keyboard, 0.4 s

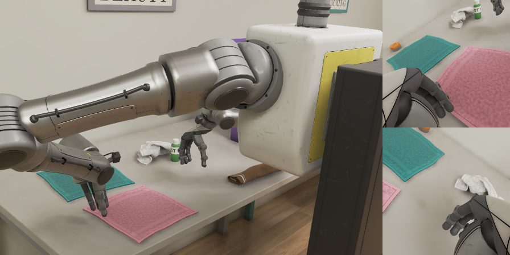R 45 578 1395, 10 98 -18, -69 20 69, 74, tips 11 6 134, 25 96 135, 7 96 135, -11 97 132. L -205 596 1069, 29 96 -2, 28 -10 -95, 32, tips 15 -26 134, 25 -75 135, 7 -75 135, -11 -75 131. Base. Camera 667, 2 31 95, 100 -7 0

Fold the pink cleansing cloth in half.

R> d1 w1 L> d1 w1 B 7 30 0.0
